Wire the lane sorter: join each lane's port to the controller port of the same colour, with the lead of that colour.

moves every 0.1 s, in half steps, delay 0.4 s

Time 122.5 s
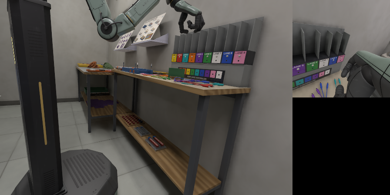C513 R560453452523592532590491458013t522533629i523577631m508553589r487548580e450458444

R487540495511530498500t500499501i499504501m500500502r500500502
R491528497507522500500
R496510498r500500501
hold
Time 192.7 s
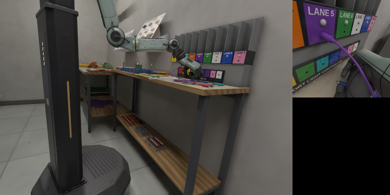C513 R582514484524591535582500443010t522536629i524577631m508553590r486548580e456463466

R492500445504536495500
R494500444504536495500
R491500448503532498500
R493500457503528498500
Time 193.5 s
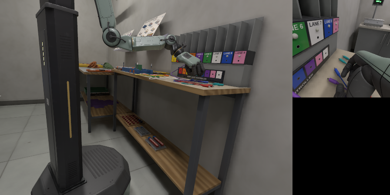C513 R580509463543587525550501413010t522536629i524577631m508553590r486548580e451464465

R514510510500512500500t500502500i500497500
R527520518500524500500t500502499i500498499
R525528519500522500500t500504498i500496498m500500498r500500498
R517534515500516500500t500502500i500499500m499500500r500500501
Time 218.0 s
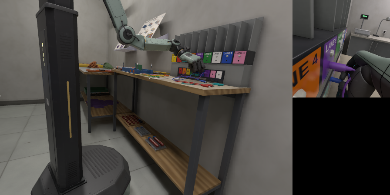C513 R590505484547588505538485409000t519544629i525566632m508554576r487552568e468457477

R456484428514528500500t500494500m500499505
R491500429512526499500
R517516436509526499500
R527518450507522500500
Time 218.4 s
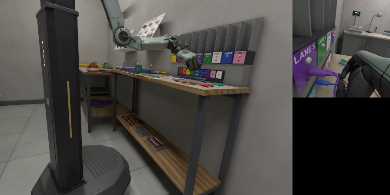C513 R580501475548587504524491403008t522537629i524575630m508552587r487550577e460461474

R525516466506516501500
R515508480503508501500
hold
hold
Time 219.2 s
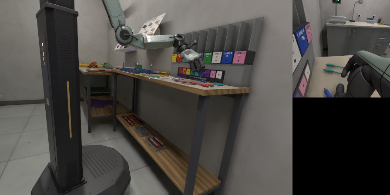C513 R584504459550587501502500400010t522535628i523577631m508553590r487548580e467459471

R517510532
R520512537500498500500
R518516531
R516526513502498499500
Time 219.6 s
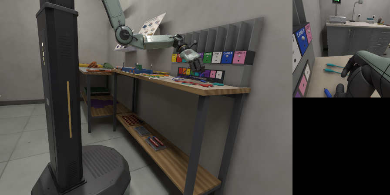C513 R584505460550587501502500400011t522535628i523577631m508553590r487548580e467458471

R513536498
R513540491
R516540492
R511536495
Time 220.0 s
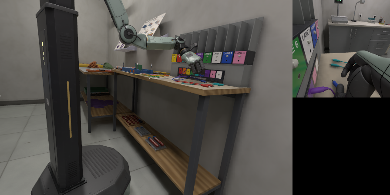C513 R588509466550587502503500400012t522535628i523578631m508553590r487548580e472456474

R503528498t500500501
R499514498
Rt499500501
R498506501498500501500
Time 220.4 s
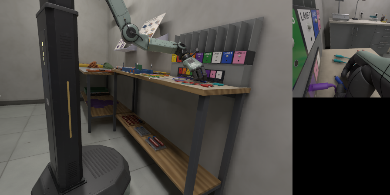C513 R591518465550587502503501400012t522535628i523578631m508553590r487548580e476454474

hold
hold
R507502496t499501500i500499500
R513500491t499504500i500495500
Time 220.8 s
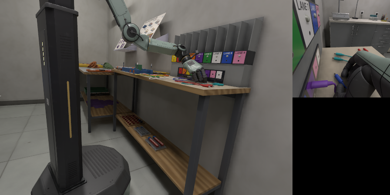C513 R591519465550586502503501400011t523535629i524578630m508553590r487548580e476454474

hold
R503502498i501495500
Rt500502500i501495500
Ri501495500
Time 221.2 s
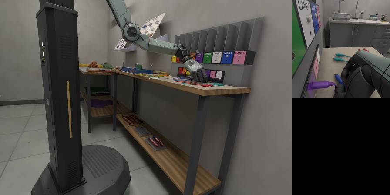C513 R593519464550587502503500400009t523536629i524576630m508553590r487548580e477453474

Rt499502500i500495500
Rt499503500i500495500
Rt500500499i500499499
Rt500504498i501496497m500500498r500500498
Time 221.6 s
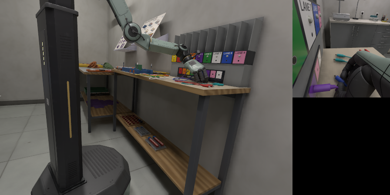C513 R593519463550587502503500400003t523539629i525570631m508553590r487548580e478453474

Rt501508497i502493496m500499496r500500496
R500498500t501509497i502492497
R497486495500498500500i501493497m500500496r500500496
R493470486500494500500i501492496m500500496r500500497
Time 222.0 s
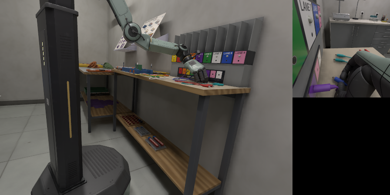C513 R593519463550587502503500400001t523540628i525567630m508553589r487548579e478453474

R488460467500484500500t501508497m500500496r500500497
R484452451501476497500t501507497i501493496m500500496r500501497
R490444449501472497500t501508497i501492496m500500496r500501497
R503438454499470498500m500500496r500501497
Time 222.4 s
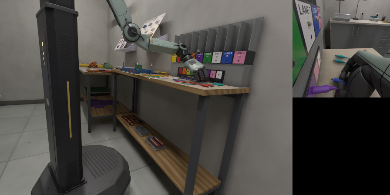C513 R592516462550587503506500400000t522542628i525566631m508552584r487549574e475455473

R513436458499470498500r500501497
R515436458501472497500t501506498i501494497m500501498
R520436462502472499500m500501498r500501498
R526440470500474500500m500502498r500502499
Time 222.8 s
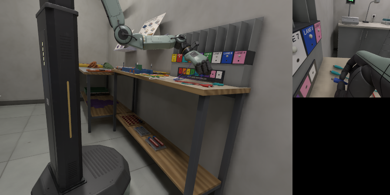C513 R590503452549586513526500403000t522542628i525566631m508552579r487550570e465460466

R534454487499484498500
R536472500t501507497i501493496
R525486505
Ri501492496
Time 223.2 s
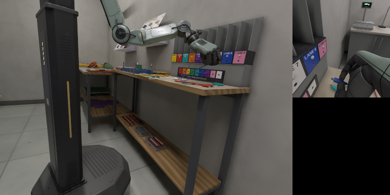C513 R595489444545586524546501411000t522542629i525566631m508554576r487551568e467459461

hold
hold
hold
R518504509494504509500
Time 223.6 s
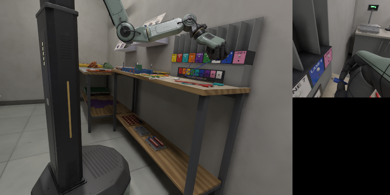C513 R600485445545586525548500412000t522542629i525566631m508554575r487552568e472457460

R537506519491508516500
R539502522493506512500t501508496i501492495
R530500516
R518498509
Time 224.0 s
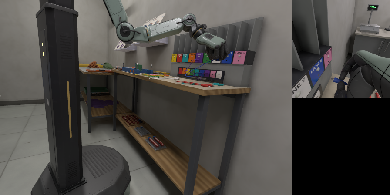C513 R601486445543587523547500412000t522542629i525566631m508554575r487552568e475455461

R509496506
R508496504
R508500504
R505500504
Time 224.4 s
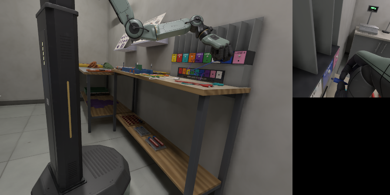C513 R608486449539590519545500411000t522542629i525566631m508554575r487552568e483451463

hold
hold
hold
hold
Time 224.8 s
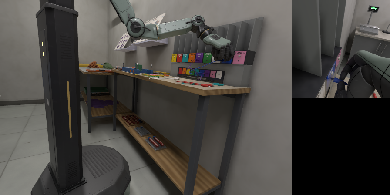C513 R610486449539590519545500411000t522542629i525566631m508554575r487552568e485450463

R501500502t502511495i502490494m500499501r500499500
Rt503518490i504483488m500499502r500499501
R502498503t504525485i505477483
R503498505t504523486i505478484m500501500
R506498506t504524486r500500499
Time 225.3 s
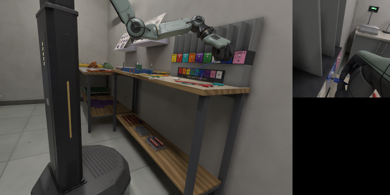C513 R609486449539590519545499411000t522542629i525566631m508554575r487552568e485450463

R512498507t504525485i506477483
R514496510m500500499
R515494512
R518494512
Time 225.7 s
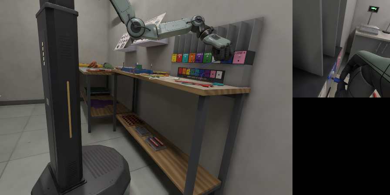C513 R610486450539590519545500411000t522542629i525566631m508554577r487551568e485449463

R518494512
hold
Ri506476482
hold
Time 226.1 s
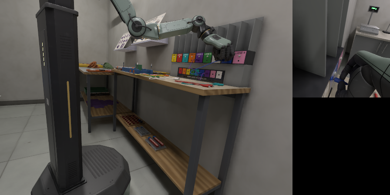C513 R611486451539590519545500411000t521543629i525566632m508554576r487551567e487448464

hold
R499494503500500500500t503513494i503487492
R485486496500502500500t500499500i500499500
R467470491502504499500i499500500
R447460490501508497500i498500499
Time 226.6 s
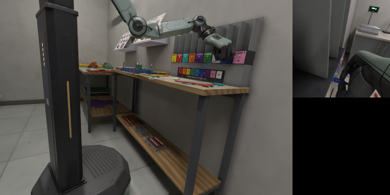C513 R612485451539590519544500410000t520543628i524566632m508554576r487551567e488448464

R428470500501510497500t500498500i499502499m500500501r500499501
R417490517502510499500t501495500i499507499m500499506r500498506
R413502528502512499500t502492501i499509499m500498509r500497508
R410508534500512500500t501493500i499508499m500498509r500498508
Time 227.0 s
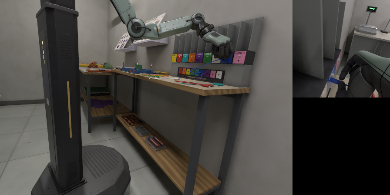C513 R606480450541590518541500409000t520543629i525567632m508554576r487551567e482451464

R406516537500512500500t501497500m499500507r500500506
R409522540501514497500m499500505
R414530544501514497500r500500502
R418540546502512499500t500501500i500499500
